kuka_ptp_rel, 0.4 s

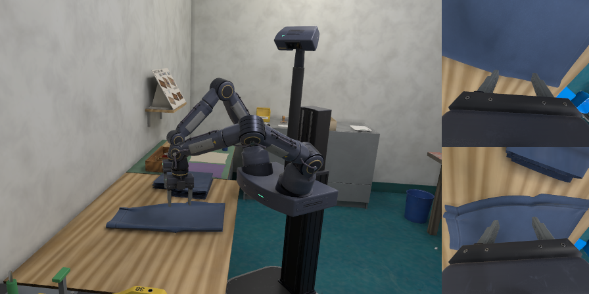R joints -30 48 -37 94 7 45 103, 506 -177 118, 1 -2 -100, -97 26 -1, 72. L joints -6 64 29 71 -49 67 -55, 553 1 110, 0 0 -100, -97 25 0, 72. Torso joints 553. Base. Camera 1057 1218 716, -48 -84 -26, -87 48 4

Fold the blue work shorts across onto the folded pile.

R: PTP_REL {A1 -0.88, A2 3.98, A3 -0.99, A4 3.51, A5 6.20, A6 -5.75, A7 10.45}
L: PTP_REL {A1 3.22, A2 5.03, A3 2.38, A4 -3.62, A5 -4.72, A6 -0.09, A7 -15.90}
